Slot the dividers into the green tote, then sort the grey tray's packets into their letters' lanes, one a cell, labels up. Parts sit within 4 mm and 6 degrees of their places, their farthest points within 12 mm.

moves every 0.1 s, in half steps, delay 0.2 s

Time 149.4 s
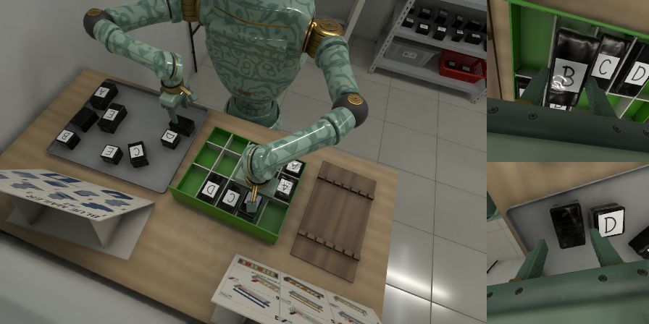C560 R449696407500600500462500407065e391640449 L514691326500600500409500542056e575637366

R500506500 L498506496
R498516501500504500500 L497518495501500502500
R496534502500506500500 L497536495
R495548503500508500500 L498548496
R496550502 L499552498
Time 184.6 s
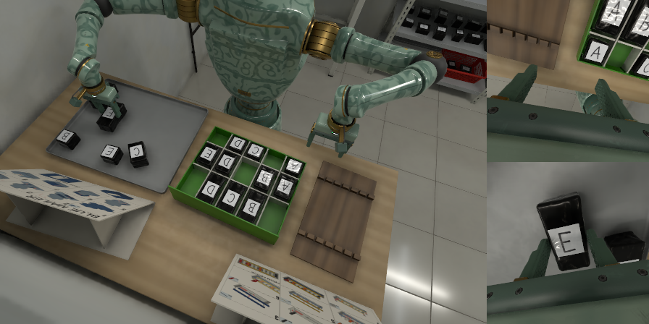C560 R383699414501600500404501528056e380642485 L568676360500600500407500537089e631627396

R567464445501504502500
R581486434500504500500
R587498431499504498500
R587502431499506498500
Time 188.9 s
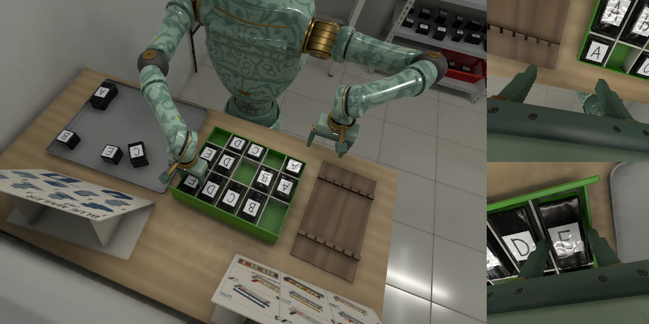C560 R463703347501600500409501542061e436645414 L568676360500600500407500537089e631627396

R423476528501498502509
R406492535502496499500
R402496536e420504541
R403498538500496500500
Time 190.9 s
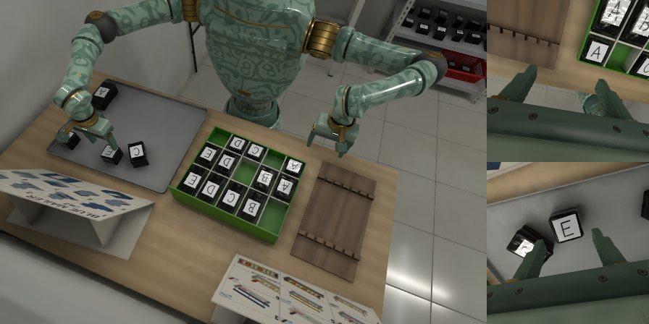C560 R391696374500600500406500533070e393640446 L568676360500600500407500537089e631627396

R500508500500498500500
R502520499500494500500
R503538501500490500500
R503550501500490500500
R503544501500492500500
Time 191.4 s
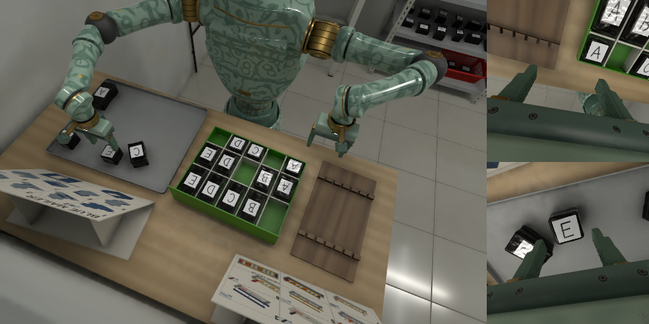C560 R391699374500600500405500530070e393642445 L568676360500600500407500537089e631627396

R502530499
hold
R501504502
hold
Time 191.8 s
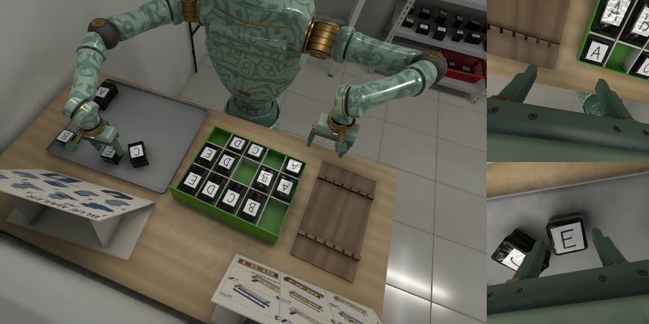C560 R391708374500600500403500526070e393645445 L568676360500600500407500537089e631627396

R501500502500500500497
hold
R501498502500500500497
hold
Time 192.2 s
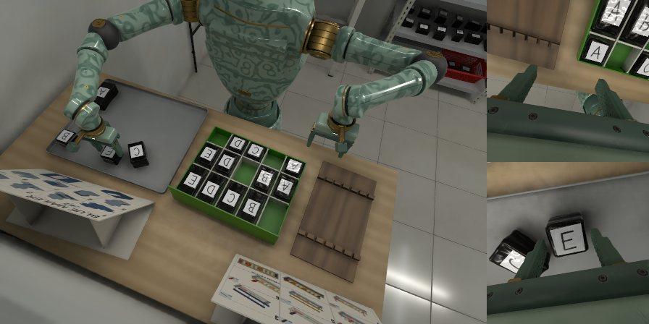C560 R391708374500600500403500526064e393645445 L568676360500600500407500537089e631627396

R500498500500500500497
hold
R500498500500500500497
hold
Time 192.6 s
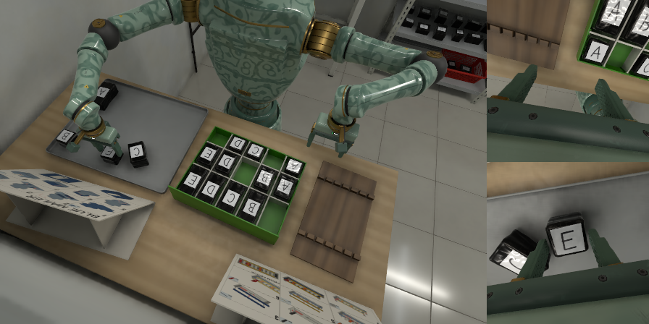C560 R391708374500600500403500526058e393645445 L568676360500600500407500537089e631627396

R501500502500500500497
R501500502
R501500502500500500497
hold
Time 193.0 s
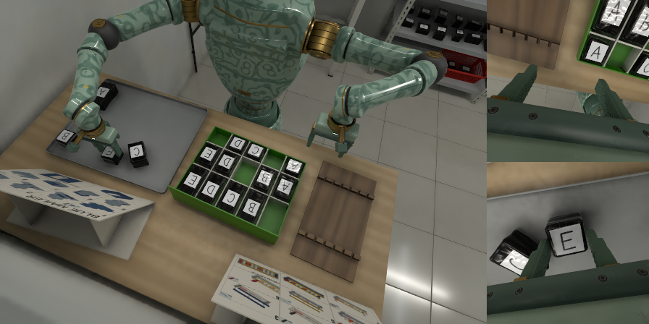C560 R391708374500600500403500526055e393645445 L568676360500600500407500537089e631627396

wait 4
R498492501
R498480501
R500454500
R503424501
R522418505500502500500
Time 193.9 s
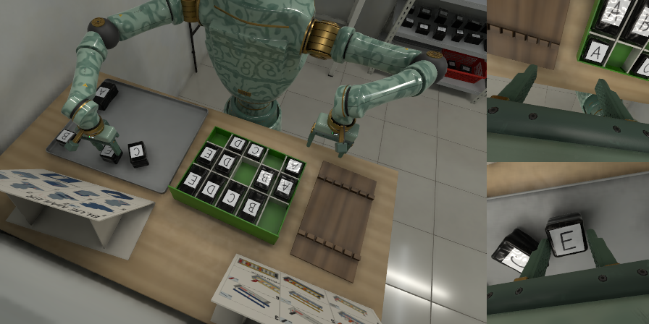C560 R391701374500600500403500526055e393643445 L568676360500600500407500537089e631627396

R557438512500504500500
R587466518500506500500
R603486521500506500500
R611498524500506500500
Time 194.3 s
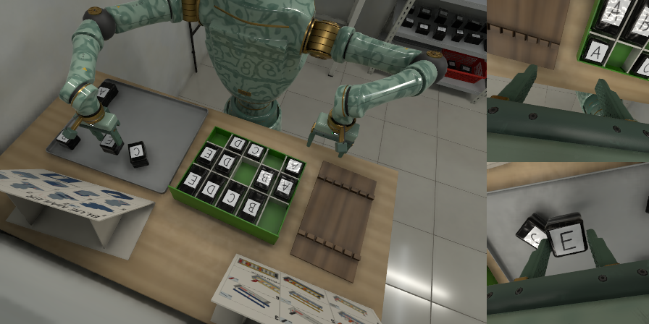C560 R401691376500600500404500528055e392636447 L568676360500600500407500537089e631627396

R614502525500506500500
R616502524501506497500
R615502522501506497500
R615502522501506497500
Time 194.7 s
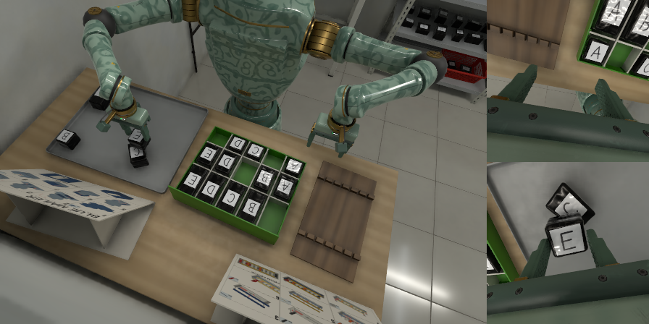C560 R424690380499600500405500532055e393637445 L568676360500600500407500537089e631627396

R614500525499506498500
R614500525499506498500e536518456
R613500523
R613502523501504497500
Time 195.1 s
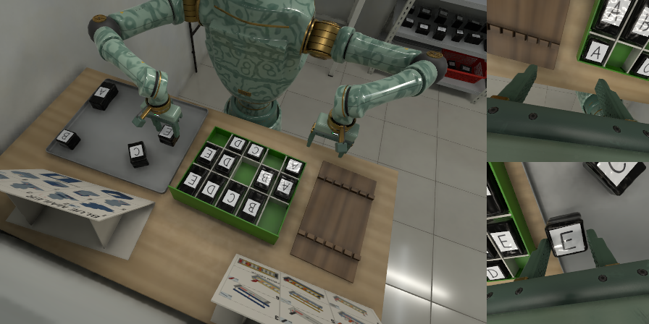C560 R448691385500600500407500536055e399640437 L568676360500600500407500537089e631627396

R614502525502506499500
R609500523500506500500
R602500522499506498500
R583500520
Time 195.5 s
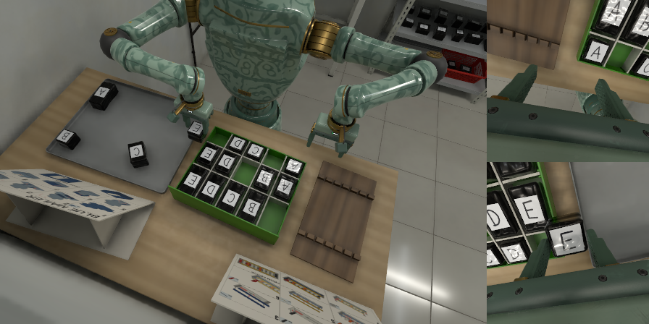C560 R474691390499600500408499540055e411642426 L568676360500600500407500537089e631627396

R558500514
R530498508500502500500
R512498503
hold
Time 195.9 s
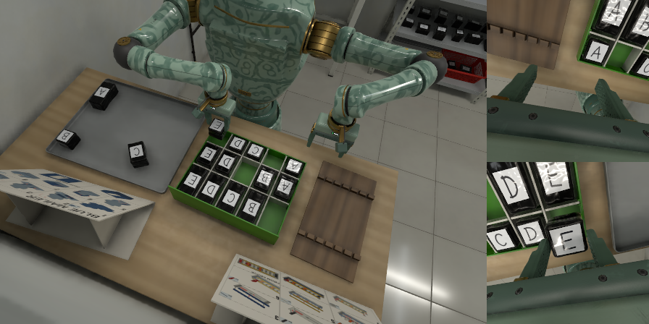C560 R485691392500600500409500542055e420643420 L568676360500600500407500537089e631627396

hold
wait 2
R498508501502500499500
R496520500502498499500
R496536500
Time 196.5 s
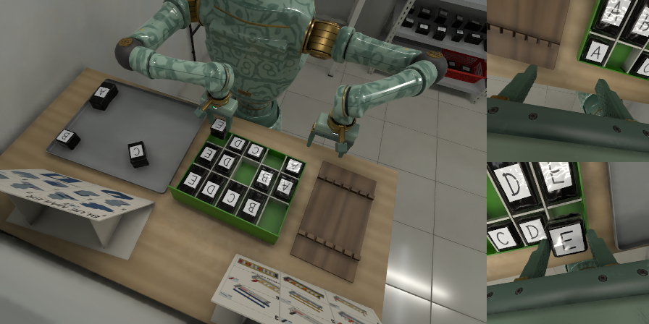C560 R485692392500600500409500542055e420644420 L568676360500600500407500537089e631627396

R496548502
R498552501
R500550500
R501538502
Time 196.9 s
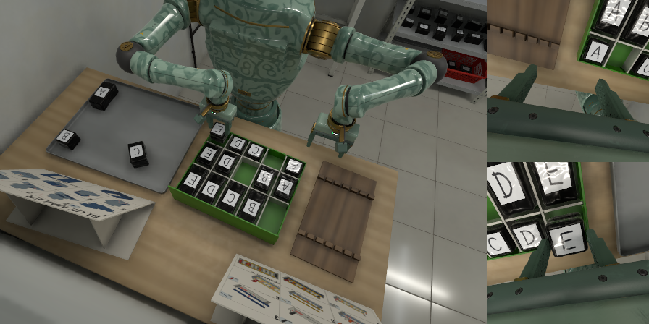C560 R484700392500600501409500541055e419649421 L568676360500600500407500537089e631627396

R501524502500500500505
hold
R500502500
hold
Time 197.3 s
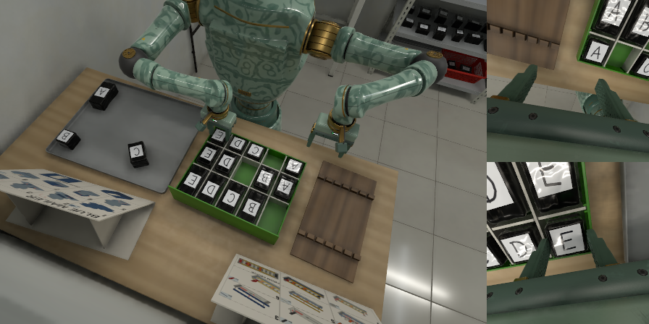C560 R484707392500600501409499542060e419653421 L568676360500600500407500537089e631627396

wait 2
R501498502
R501488502
R498476501
R490458498500498500500
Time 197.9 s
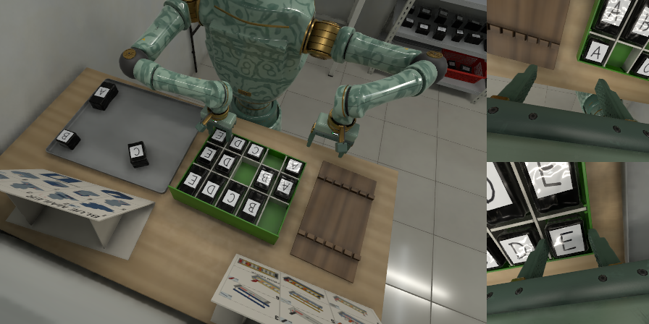C560 R484707392500600501409499542060e419652421 L568676360500600500407500537089e631627396

R475446494497494499500
R444458485496484500500
R412480478493474499509
R394494474493468499500
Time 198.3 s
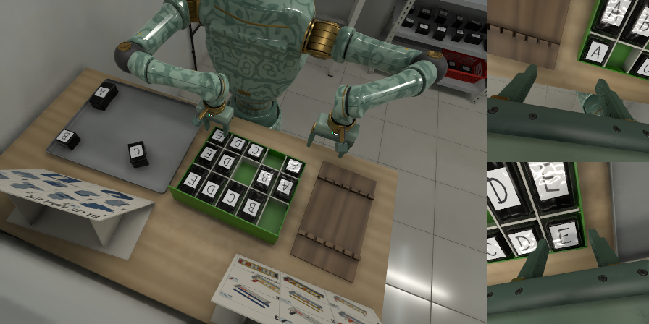C560 R476697390500600499406501534061e415646423 L568676360500600500407500537089e631627396

R391496473491468500500e436494555
R393496472491468500500
R393496472491468500500
R393496472490468503500
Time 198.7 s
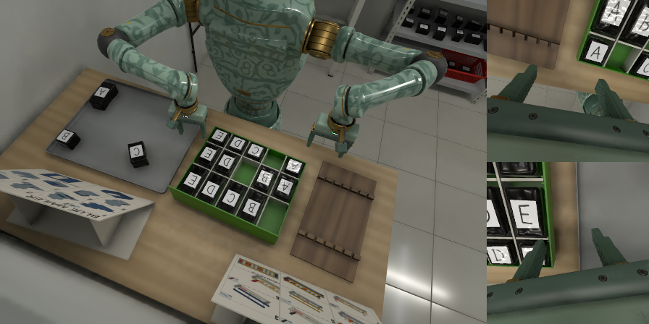C560 R456697385503600494401503514069e401644435 L568676360500600500407500537089e631627396

R393496472490468503500
R393496472490470503500
R396498473490470503500
R403498474490470503500
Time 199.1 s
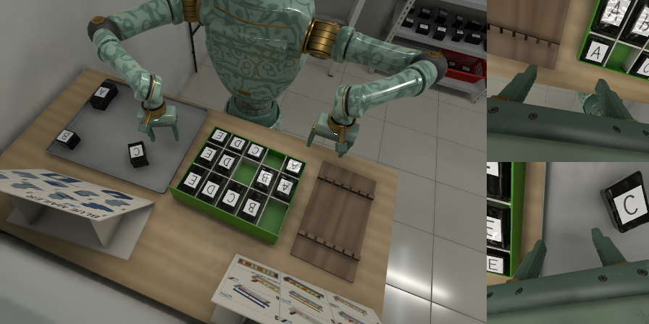C560 R433696379504599488401503491069e393642446 L568676360500600500407500537089e631627396

R412496478491474504500
R435496485493480503500
R460498491496488502500
R482498495
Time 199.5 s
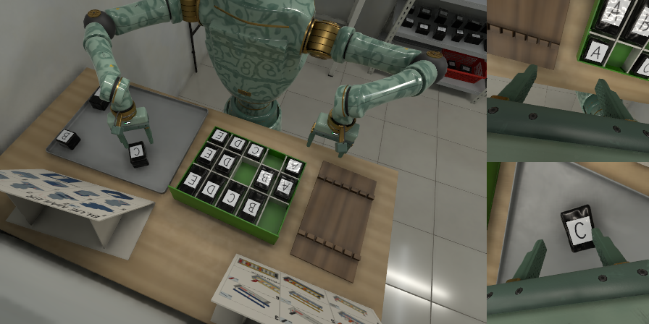C560 R415696374506598482404501471069e389642451 L568676360500600500407500537089e631627396

R495498498
hold
hold
R501510502
R503522501500498500500
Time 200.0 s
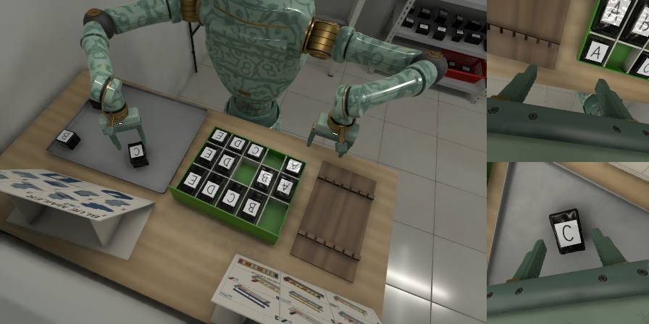C560 R413696373506598482405500470069e389642452 L568676360500600500407500537089e631627396

R503540501
R503552501500498500500
R501546502
R501530502
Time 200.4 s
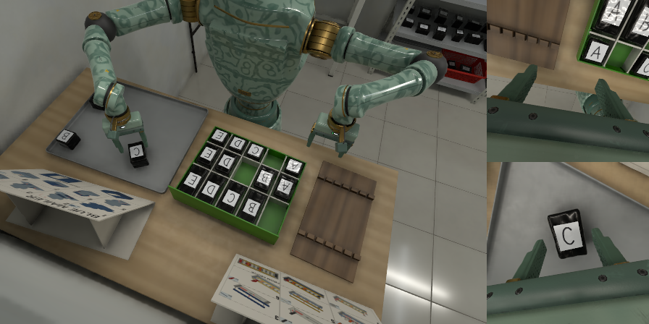C560 R413705373506598483405500469069e389646451 L568676360500600500407500537089e631627396

R501514502
hold
hold
R501498502498500501497
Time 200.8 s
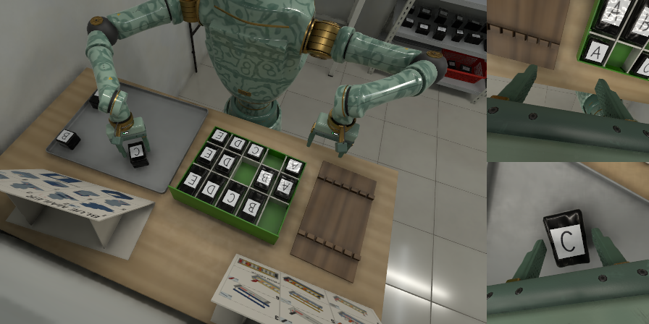C560 R413708374506598483405500469069e389648451 L568676360500600500407500537089e631627396

hold
R501498502500500500497
hold
R500498500500500500497
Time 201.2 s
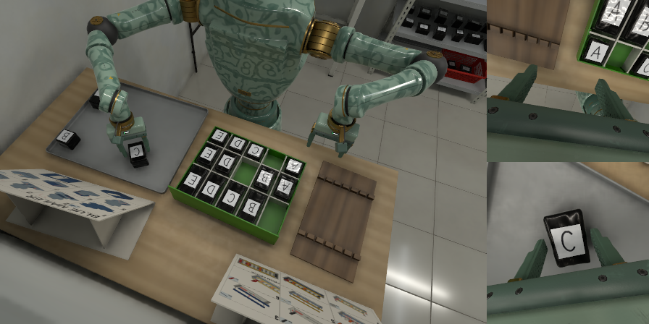C560 R414707374506598482405500469063e389648452 L568676360500600500407500537089e631627396

hold
R500498500500500500497
hold
R501500502500500500497
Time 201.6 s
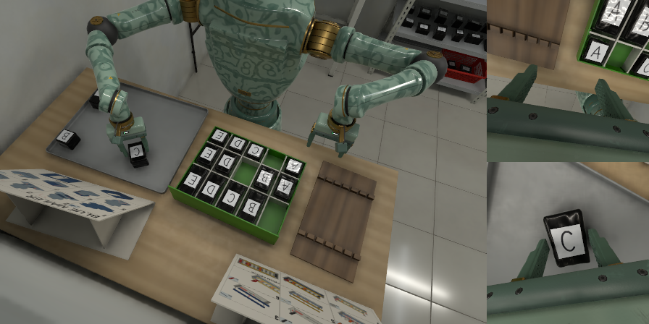C560 R413707374506598482405500469057e389648451 L568676360500600500407500537089e631627396

hold
R501500502500500500497
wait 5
R500498500
R500488500
R500472500
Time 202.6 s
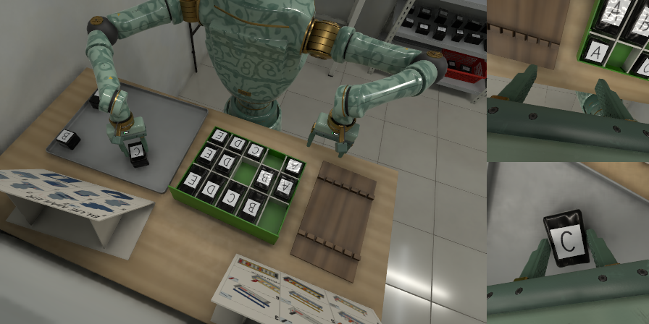C560 R414707374506598482405500469056e389648451 L568676360500600500407500537089e631627396

R500446500
R505428502
R528428498500506500500
R554442492500512500500
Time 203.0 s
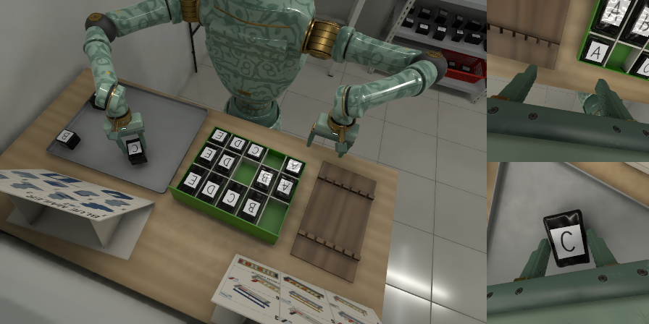C560 R414698374506598482405500469056e389643451 L568676360500600500407500537089e631627396

R582468485500518500500
R597490484502522499500
R603500483502524499500
R603500484500524500500
